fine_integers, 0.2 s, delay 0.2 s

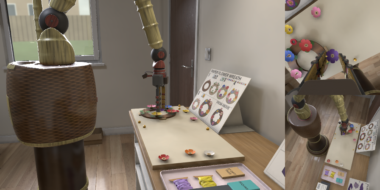R 521 -101 99, 1 -1 -100, -67 -74 0, 47. Base. Camera -34 -1180 445, 38 90 -22, 92 -39 -2
52085,-10097,9937,29275,-11301,131,4671,0,0,0

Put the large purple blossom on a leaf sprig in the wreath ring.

50188,149,9963,29169,-11798,109,4625,-8,-21,0
